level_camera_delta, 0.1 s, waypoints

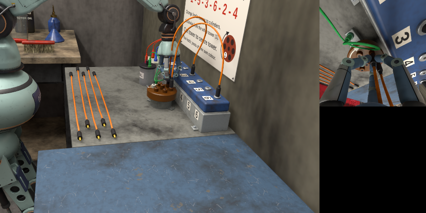R 74 438 1231, 8 99 -15, 71 -16 -68, 10, tips 0 -12 146, 11 7 145, -12 8 146. Base. Camera 552, 4 42 91, 100 -8 0

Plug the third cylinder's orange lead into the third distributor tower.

R500502500501500500502t500498500i502501500m498501500 B500500500
